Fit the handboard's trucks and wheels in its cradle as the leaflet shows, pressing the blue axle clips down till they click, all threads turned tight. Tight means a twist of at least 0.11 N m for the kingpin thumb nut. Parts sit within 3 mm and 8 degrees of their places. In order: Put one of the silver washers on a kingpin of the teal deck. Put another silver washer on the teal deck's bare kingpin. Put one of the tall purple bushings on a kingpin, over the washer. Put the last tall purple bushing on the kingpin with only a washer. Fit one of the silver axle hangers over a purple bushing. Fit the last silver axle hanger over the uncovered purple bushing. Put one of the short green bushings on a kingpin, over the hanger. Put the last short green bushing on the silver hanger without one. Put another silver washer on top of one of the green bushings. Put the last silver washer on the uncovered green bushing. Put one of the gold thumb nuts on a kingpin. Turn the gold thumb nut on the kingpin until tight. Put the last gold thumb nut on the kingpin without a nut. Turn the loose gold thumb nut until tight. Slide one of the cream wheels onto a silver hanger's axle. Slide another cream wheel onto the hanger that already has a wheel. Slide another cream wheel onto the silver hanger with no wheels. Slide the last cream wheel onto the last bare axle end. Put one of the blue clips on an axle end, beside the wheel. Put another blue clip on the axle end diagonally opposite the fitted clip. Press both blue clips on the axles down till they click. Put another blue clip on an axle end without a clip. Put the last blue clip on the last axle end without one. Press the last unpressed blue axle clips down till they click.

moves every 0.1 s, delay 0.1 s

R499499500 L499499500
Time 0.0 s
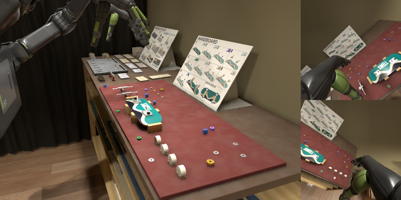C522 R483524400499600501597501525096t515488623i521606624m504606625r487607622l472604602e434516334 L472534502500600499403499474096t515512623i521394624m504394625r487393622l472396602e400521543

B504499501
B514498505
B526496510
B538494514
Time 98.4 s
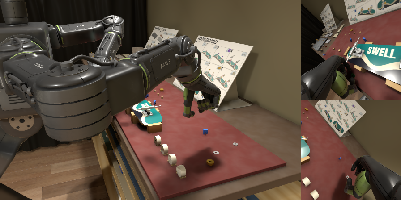C522 R534578407499600500577501564013t518527606i517566608m506544574r490540566l478539559e476533327 L467601480499600500476500403012t518472607i518434608m506457574r490459566l479461559e459526524

L496511506
L497513505
L498511503500500499500t500495500i500505500
L498507501e501509500
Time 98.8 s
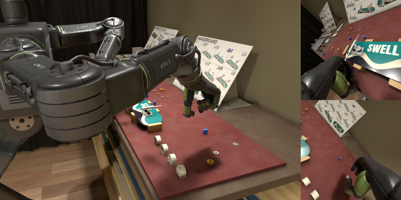C522 R534578407499600500577501564013t518527606i517566608m506544574r490540566l478539559e476533327 L466606481499600500475500403012t518472607i518434608m506457574r490459566l479461559e459529524

L499503500i500505500
Lt500498500i501505500
Li501505500
Lt500498500i501505500
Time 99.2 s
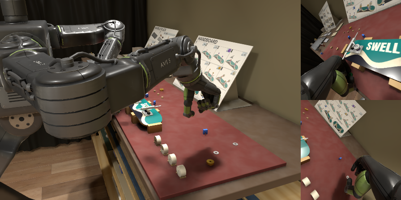C522 R534578407499600500577501564013t518527606i517566608m506544574r490540566l478539559e475532327 L466607482499600500475500403003t518467607i518440608m506457574r490459566l479461559e459531525

Lt500501500i500501500
Lt500499498i500502498m500500499r500500499l500500499
Lt500498498i500503498m500500497r500500497l500500497
hold
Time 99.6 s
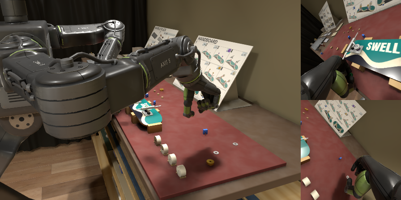C522 R534578407499600500577501564013t518527606i517566608m506544574r490540566l478539559e475532326 L466607481499600500475500403003t517467606i519442608m506457574r490459566l479461559e459531525

R500499501 L499498501t500497499i500504499m500500497r500500497l501500497
R506504503 L498493501m500500497r500500497l501499498
R514510505500501500500 L499485501i501504498m500500497l500499498
R527518508 L499470501t501497499i501504498m500500497r500500497l500500498e496473503
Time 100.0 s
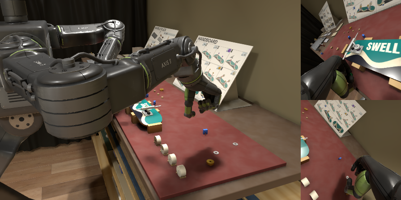C522 R537580408499600500577501564013t518527606i517566608m506544574r490540566l478539559e478533328 L466605481499600500475500403002t517466606i518442608m506456569r491460562l479460555e459529525

R538526511500502500500 L500456501500501500500e493454500
R544530513500502500500 L503449501500506500500t500497499m500500497r499499497l500499498e486441500
R545529513500502499500 L509452502500513500500e482449505
R541529511500502499500 L515470503500523501500
